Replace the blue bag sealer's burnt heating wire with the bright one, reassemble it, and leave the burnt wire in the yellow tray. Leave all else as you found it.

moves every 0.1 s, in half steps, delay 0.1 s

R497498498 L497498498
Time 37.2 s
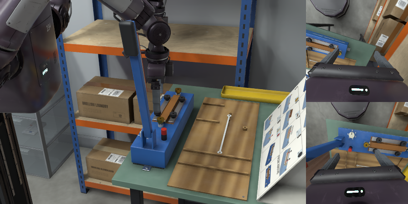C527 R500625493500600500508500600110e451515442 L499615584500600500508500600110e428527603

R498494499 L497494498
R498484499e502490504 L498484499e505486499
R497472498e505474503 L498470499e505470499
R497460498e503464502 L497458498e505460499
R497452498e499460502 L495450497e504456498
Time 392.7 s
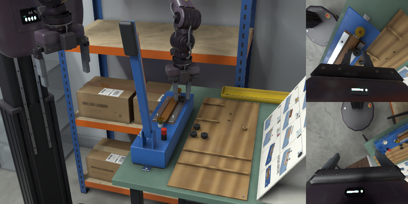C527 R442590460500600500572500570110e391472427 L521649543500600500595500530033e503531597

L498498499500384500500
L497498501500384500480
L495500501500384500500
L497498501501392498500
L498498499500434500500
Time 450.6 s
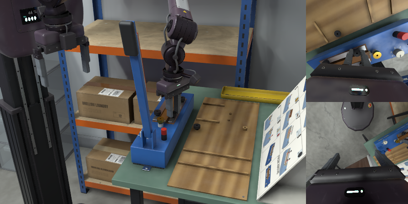C527 R442590460500600500572500570110e391472427 L512649514500600500422500438024e515549581

L497498501500616500500
L497498501500616500500
L497498501500616500500
L497498501500618500500e505492496
L497498501500612500510
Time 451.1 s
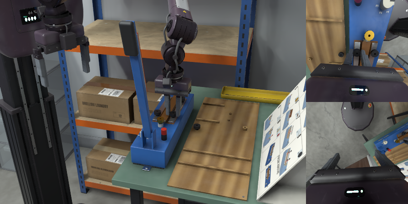C527 R442590460500600500572500570110e391472427 L512649514500600500410500544024e515549581

L497498501500594500509
L497498501500564500500
L497498501500510500500
L497498501500456500500
L497498501500418500500
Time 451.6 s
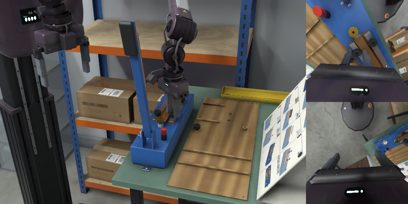C527 R442590460500600500572500570110e391472427 L512649514500600500442500582033e516548581

L498498499500394500500
L498498499500386500500
L497498501500384500500
L497498501500384500500
L497498501500384500500
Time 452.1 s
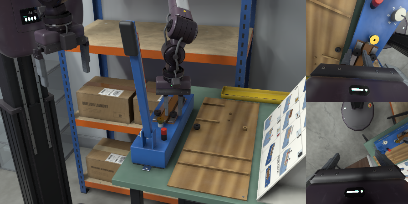C527 R442590460500600500572500570110e391472427 L512649514500600500400500493033e515548581

L497500501501384498500
L498500499501384498500
L498498499500384500500
L497498501500384500500
L497498501500384500500
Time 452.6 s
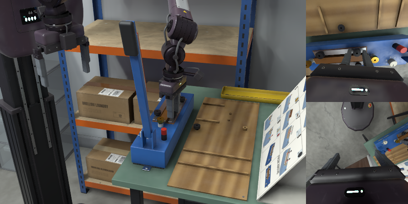C527 R442590460500600500572500570110e391472427 L512649514500600500463500407033e515549582

L496498500500384500500
L497498501500384500500e502498497
L498498499500384500500
L498498499501384498500
L497498501500384500500
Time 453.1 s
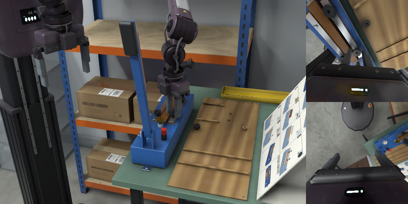C527 R442590460500600500572500570110e391472427 L512649514500600500568500427033e515549582

L497498501500382500500
L497498501500384500500
L496498500500384500500
L497500501500384500500
L498500499500384500500
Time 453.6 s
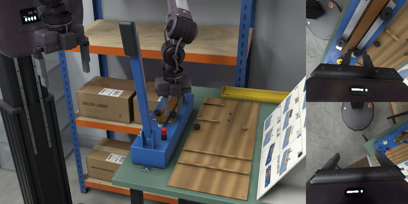C527 R442590460500600500572500570110e391472427 L512649514500600500595500530033e515550582

L497498501500384500480
L497498501500384500500
L497498501500392500500e502498497
L497498501500434500500
hold
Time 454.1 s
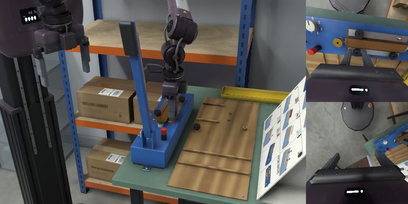C527 R442590460500600500572500570110e391472427 L512649514500600500522500598027e515550582

hold
L497498501500500500500
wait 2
L497498501500550500500
L497500501500600500500
L497500501500614500500
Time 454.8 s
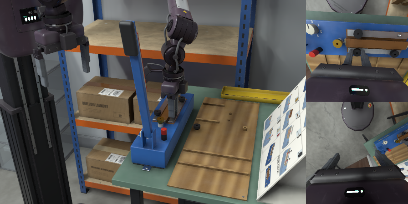C527 R442590460500600500572500570110e391472427 L512649514500600500544500590024e515550582

L497500501500616500500
L497500501500616500500
L497500501500616500500
L497500501500616500500
L497498501500616500500
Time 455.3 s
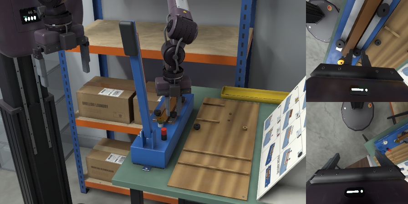C527 R442590460500600500572500570110e391472427 L512649514500600500600500500024e515550582

L497500501500616500500
L497500501500616500500
L497498501500616500500
L497498501500616500500
L497498501500616500500e504496493
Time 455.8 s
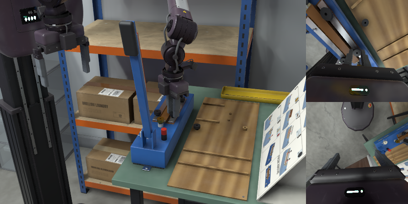C527 R442590460500600500572500570110e391472427 L512649514500600500543500410024e515550582

L497500501500616500500
L497498501500616500500
L497498501500616500500
L497498501500616500500
L497498501500616500500
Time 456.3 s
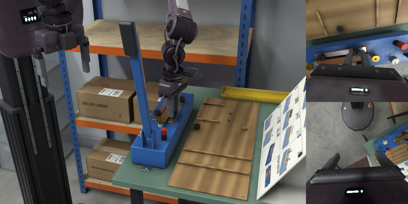C527 R442590460500600500572500570110e391472427 L512649514500600500438500422024e515549582

L497500501500618500500
L497500501500616500500
L497500501500616500500
L497498501500616500500
L497500501500616500500
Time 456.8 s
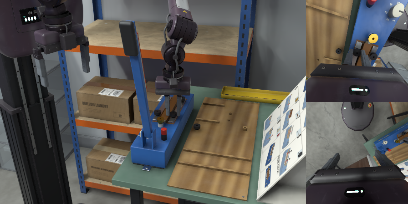C527 R442590460500600500572500570110e391472427 L512649514500600500403500523024e515549581

L497500501500612500510
L497498501500594500509
L497498501500564500500
L498498499500510500500
L498498499500458500500e504496498
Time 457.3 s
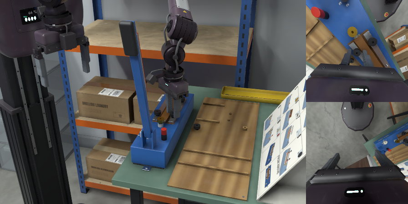C527 R442590461500600500572500570110e391472427 L512649514500600500449500586034e515549581

L496500500500418500500
L497498498498394499500
L497498501500386500500
L497498501500384500500
L498498499500382500500
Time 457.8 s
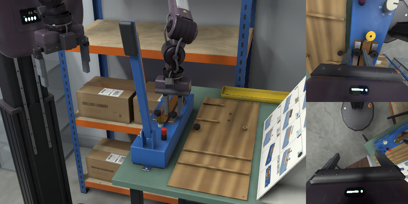C527 R442590460500600500572500570110e391472427 L512649514500600500401500515033e515548581

L498498499501384498500
L497498501501384498500
L497500501500384500500
L497500501500384500500
L497498501500384500500
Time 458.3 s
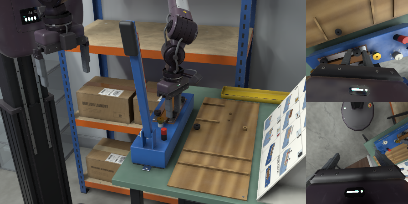C527 R442590460500600500572500570110e391472427 L512649514500600500444500417033e515549582

L497498501500384500500
L497498501500384500500e503496495
L498498499501384498500
L498498499501384498500
L496500500500384500500
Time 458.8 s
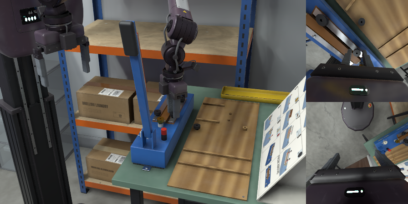C527 R442590460500600500572500570110e391472427 L512649514500600500550500413033e515549581

L497498501500384500500
L497498501500384500500
L497498501500384500500
L497498501500384500500
L498498499500384500500
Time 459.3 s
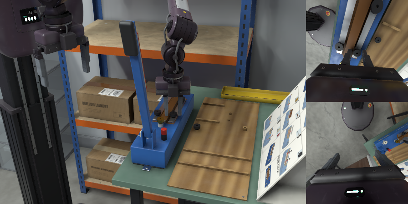C527 R442590461500600500572500570110e391472427 L512649514500600500600500507033e515550582

L497498501500382500500
L497498501500384500480
L497498501500384500500
L498498499500392500500
L498498499500434500500
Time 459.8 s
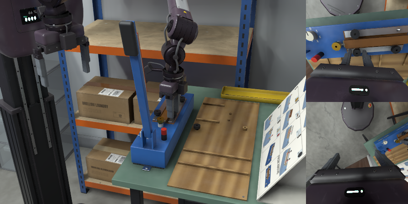C527 R442590460500600500572500570110e391472427 L512649514500600500537500593033e514550582

L496500500500478500500
hold
hold
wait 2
L497500501500550500500
L497500501500600500500
